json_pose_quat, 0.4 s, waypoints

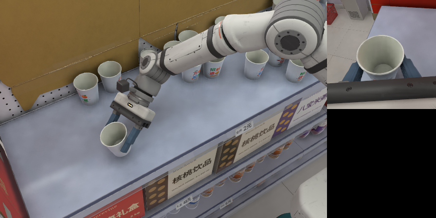R 513 528 76, -29 75 -59, 94 33 -5, 63. Camera 16 679 833, 54 -33 -78, -52 -85 0
{"arm": {"position": [0.513, 0.528, 0.076], "rotation": [0.383, -0.526, -0.719, -0.244], "gripper": 0.063}}

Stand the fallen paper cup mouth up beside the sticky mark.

{"arm": {"position": [0.504, 0.558, 0.068], "rotation": [0.446, -0.472, -0.701, -0.296], "gripper": 0.062}}
